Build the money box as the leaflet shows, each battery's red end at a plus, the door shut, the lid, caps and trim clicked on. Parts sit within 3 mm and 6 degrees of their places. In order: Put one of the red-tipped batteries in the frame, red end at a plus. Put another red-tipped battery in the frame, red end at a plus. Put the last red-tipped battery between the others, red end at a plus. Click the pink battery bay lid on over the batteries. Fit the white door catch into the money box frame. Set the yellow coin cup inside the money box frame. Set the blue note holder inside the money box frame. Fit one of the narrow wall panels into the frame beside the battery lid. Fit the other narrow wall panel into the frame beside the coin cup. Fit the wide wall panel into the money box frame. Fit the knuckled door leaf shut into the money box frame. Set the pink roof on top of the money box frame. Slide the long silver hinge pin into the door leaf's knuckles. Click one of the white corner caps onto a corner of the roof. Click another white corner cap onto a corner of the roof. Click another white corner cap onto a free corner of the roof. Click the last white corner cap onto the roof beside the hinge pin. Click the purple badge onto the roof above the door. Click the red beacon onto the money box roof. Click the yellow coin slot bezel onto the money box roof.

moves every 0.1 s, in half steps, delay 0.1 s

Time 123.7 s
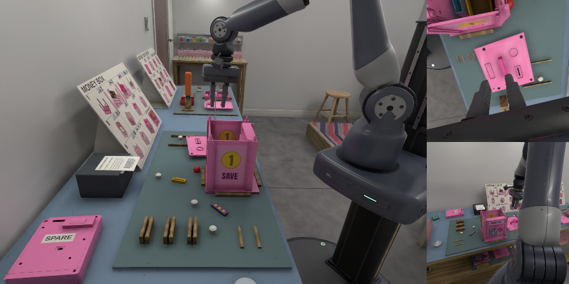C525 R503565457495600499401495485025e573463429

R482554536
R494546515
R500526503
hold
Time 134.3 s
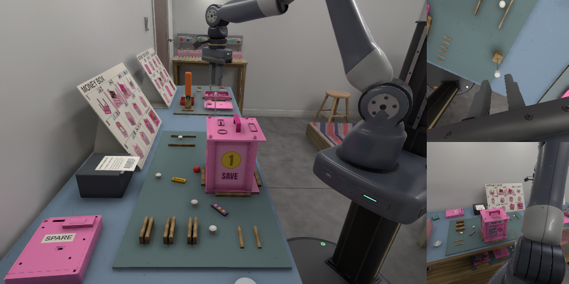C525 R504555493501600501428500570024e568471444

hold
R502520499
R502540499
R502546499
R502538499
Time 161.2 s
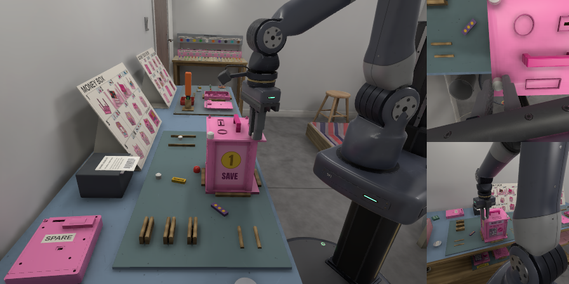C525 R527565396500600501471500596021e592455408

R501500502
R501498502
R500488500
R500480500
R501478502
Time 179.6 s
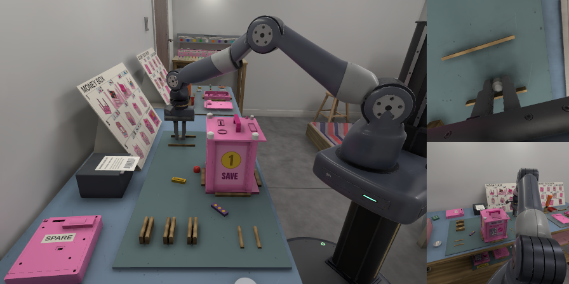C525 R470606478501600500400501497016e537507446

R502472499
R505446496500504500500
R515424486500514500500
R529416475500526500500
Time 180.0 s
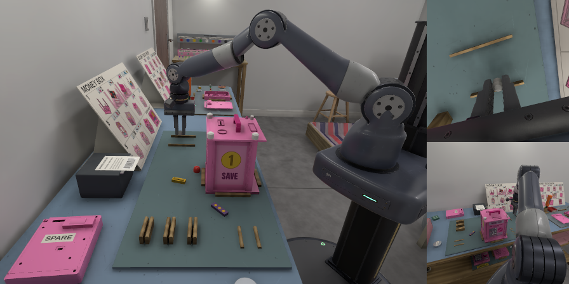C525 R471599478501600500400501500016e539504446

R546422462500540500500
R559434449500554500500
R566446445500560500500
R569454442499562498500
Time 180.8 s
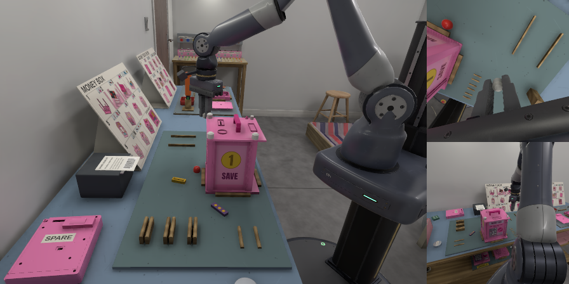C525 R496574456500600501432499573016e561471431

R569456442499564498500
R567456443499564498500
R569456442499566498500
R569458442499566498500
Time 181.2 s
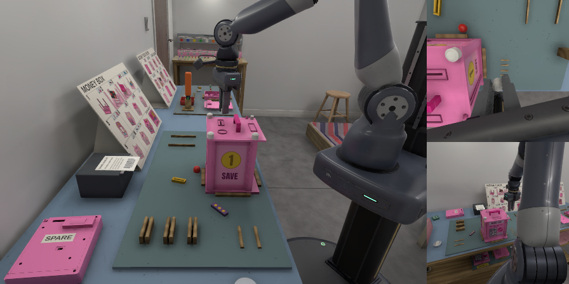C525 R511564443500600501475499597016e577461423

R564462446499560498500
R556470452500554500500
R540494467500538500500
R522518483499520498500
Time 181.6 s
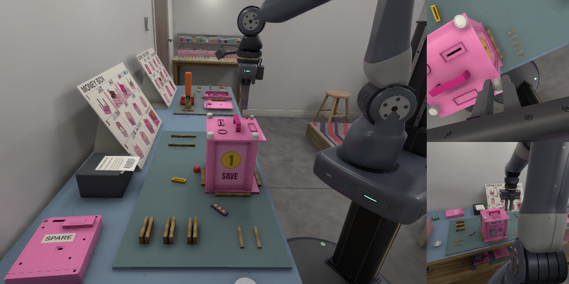C525 R525557432499600501517499599016e593455416

R508520494499508498500
hold
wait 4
R498500501
hold
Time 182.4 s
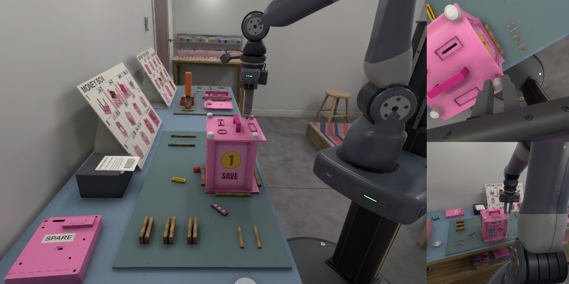C525 R526560431500600501523499597016e594454416

hold
hold
R500504503
R500506503
R498510501
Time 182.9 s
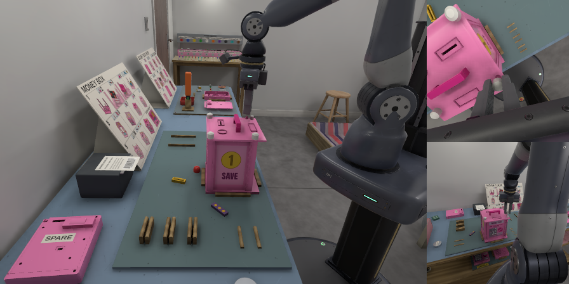C525 R526561431500600501523499597016e594454416

R500514500
R500516500
R500514500
R500508500
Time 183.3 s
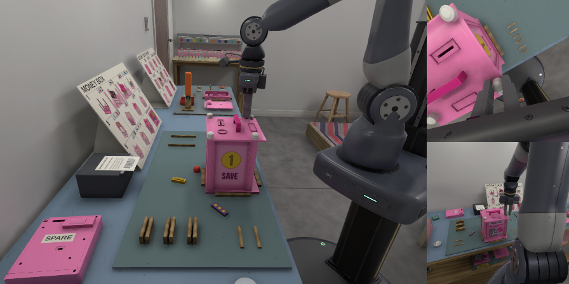C525 R526564431500600501523499597016e592455416

hold
hold
hold
R500500503501500502510
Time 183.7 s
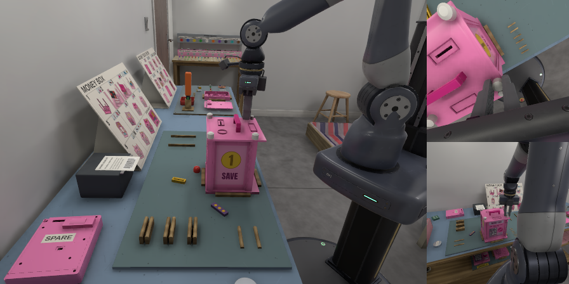C525 R526565431500600500523499597016e591455416

R500500503501500502507
hold
hold
R502494499
R502484499
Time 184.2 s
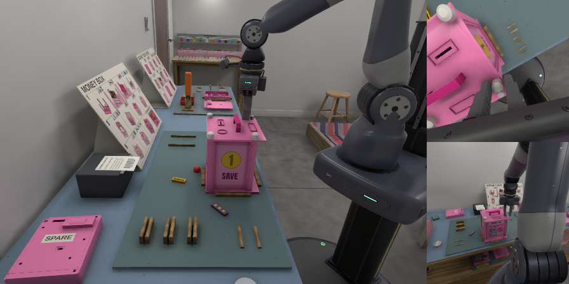C525 R526565431500600501523499597023e591455416

R500476500
R500476500499500498500
R500484500
hold
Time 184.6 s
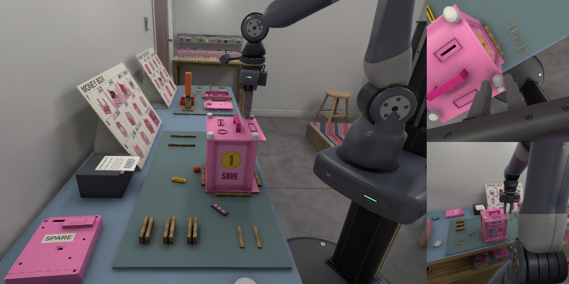C525 R526561431500600501523499597023e594454416

hold
R501500502500500500484
hold
hold
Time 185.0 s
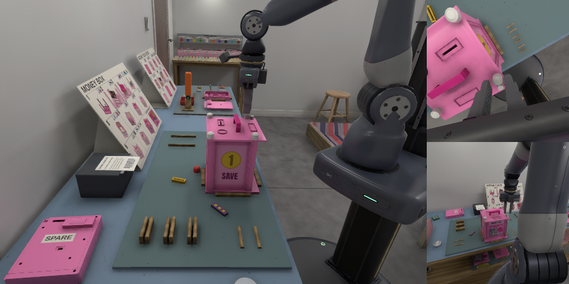C525 R526560432500600501523499597018e594454416

hold
hold
R502508499
R502516499
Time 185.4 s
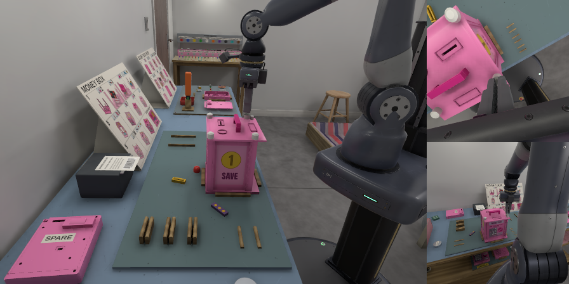C525 R526560432500600501523499597004e594454416

R500518500
R500520500
R500526500
R500532500
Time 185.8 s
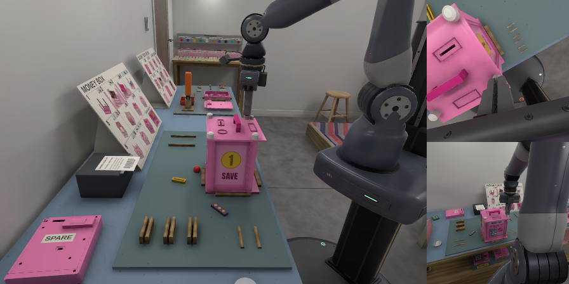C525 R526562431500600501523499597004e593455416

hold
R500532500
hold
hold
R500504500
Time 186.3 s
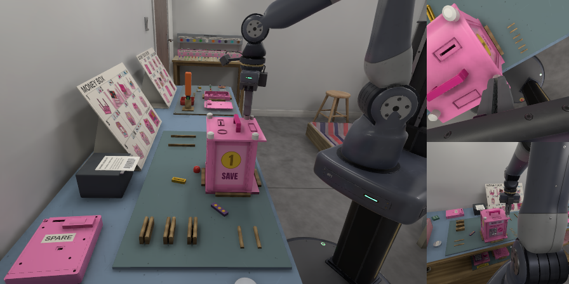C525 R526562431500600500523500597004e593455416

R499474498
R493436485500504500500
R489414466501510502524
R481442436500520500500
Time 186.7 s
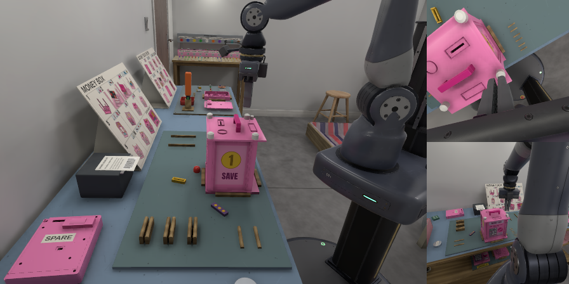C525 R525553429500600500525500597004e596454415

R472482411500528500500
R469516400500530500500
R471530399500530500500
R470536402500528500500
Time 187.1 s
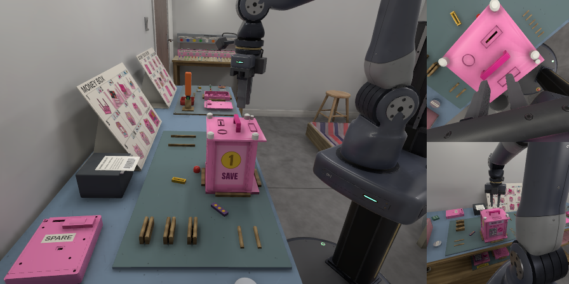C525 R519550410500600501544499590028e596454411

R467538402498530501500
R470540405498530501500
R471544406498528501500
R474556414498526501500
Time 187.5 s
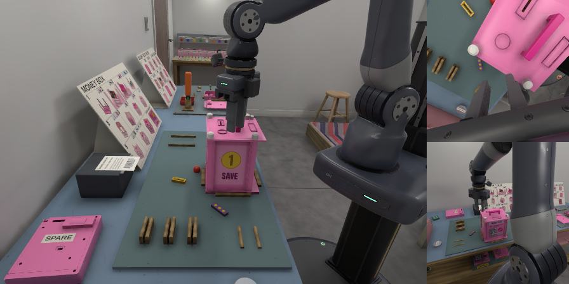C525 R513559388500600502563499578028e585457405

R479568430498520501500
R485580451498514501500
R491588469497510500500
R496590485
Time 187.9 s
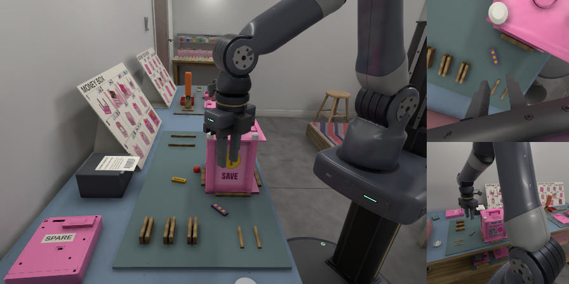C525 R508574374500600501573499568028e573463397

R498586497500502500500
R501572502
R501556502
R501528502
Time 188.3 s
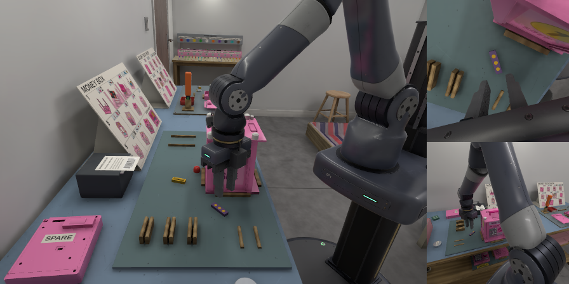C525 R508592373501600501574499567028e562470392

R501508502
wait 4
R501498502
R502498503
hold
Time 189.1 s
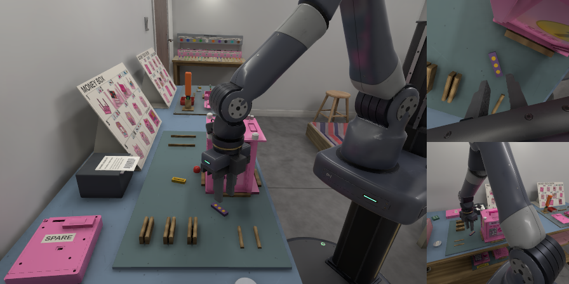C525 R508594373500600501574499567028e560472392

R501498502
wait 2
R496514505
R491532512
R490542513
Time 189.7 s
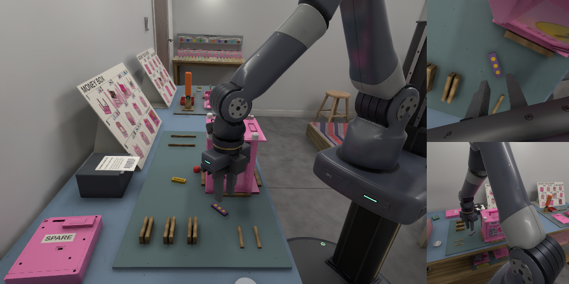C525 R508595374500600501574499567028e559473392

R491542512498498501500
R496538508
R499530506
R500516503
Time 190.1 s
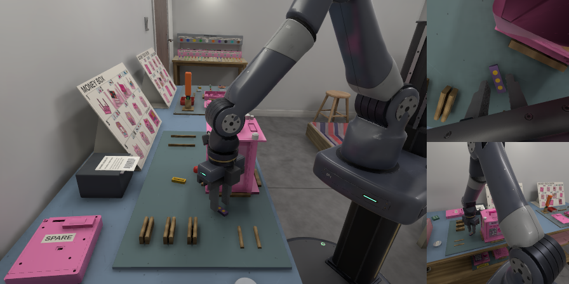C525 R506604376500600500573500568028e553478391

hold
hold
R501500502500500500481
hold
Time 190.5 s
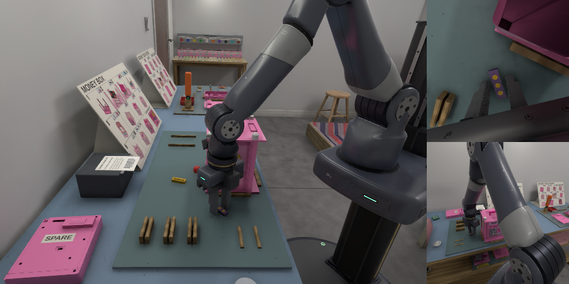C525 R506607376500600500573500568027e552479391

hold
R502498499
hold
R501498502500500500494
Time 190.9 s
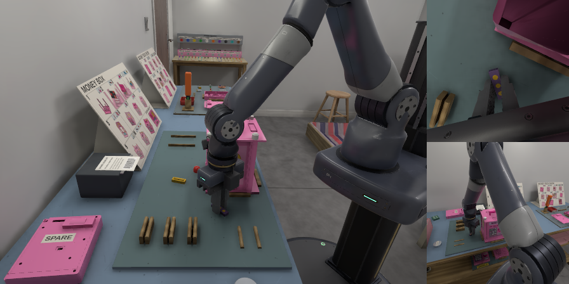C525 R506607376500600500573500568013e552479391

hold
hold
hold
R500470500
R500440500
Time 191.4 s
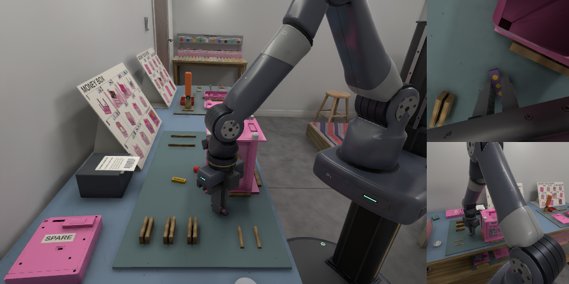C525 R506607376500600500573500568013e552479391

R503412500
R501398502
R501390502
R502392503500502500500
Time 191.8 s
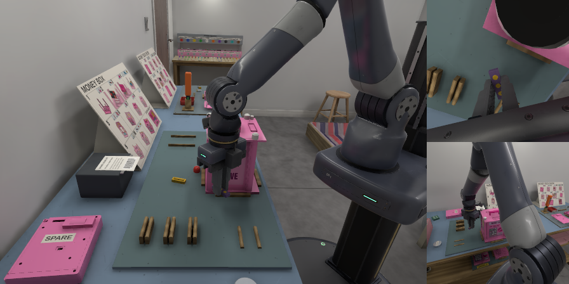C525 R505589376500600500573500568013e562470394

R507394512500508500500
R515398526500514500500
R528412547500524500500
R539428564502534499500
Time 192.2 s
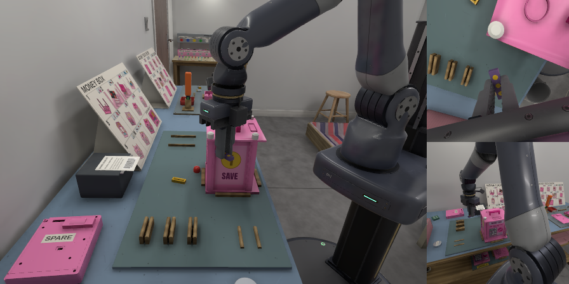C525 R507566379499600500577500564013e575461400

R548444579502542499500
R551460587499546498500
R554468590499550498500
R552478588502548499500
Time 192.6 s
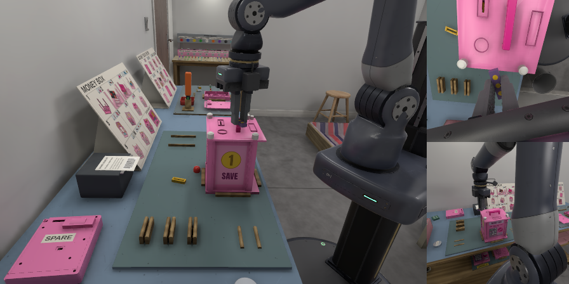C525 R517553395500600500593500538013e591455408

R548508579502542499500
R537540562502534499500
R521554537502520499500
R508550514501508502500
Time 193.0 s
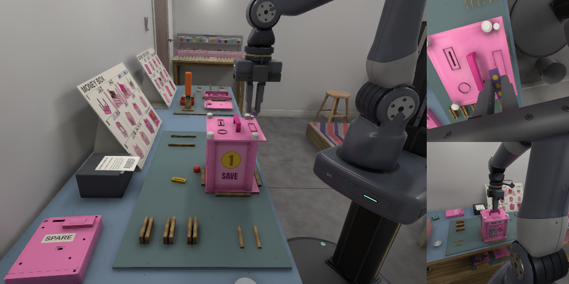C525 R527554412500600500600500506013e600453412

R502530503
R501508502500500500500
hold
hold
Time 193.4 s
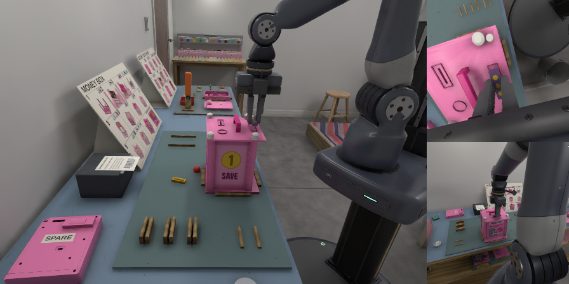C525 R528561414500600500600500503013e597454412

R500500500
hold
R499500498
R499502498
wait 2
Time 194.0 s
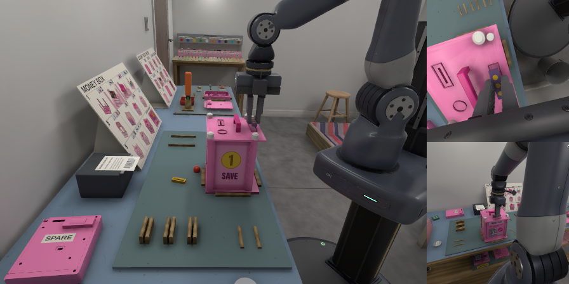C525 R528562414500600500600500503013e596454412

hold
R501506502
R500512503
R498514501
R500514500
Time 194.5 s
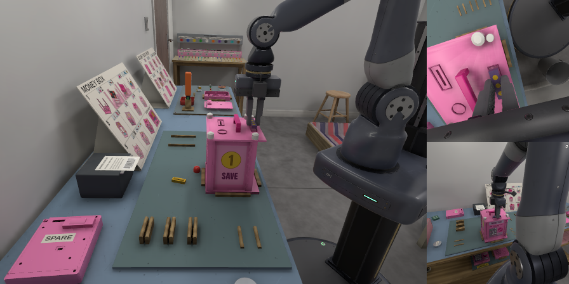C525 R528564414500600500600500503013e595454412

hold
hold
R501502502500500500510
R501502502500500500507
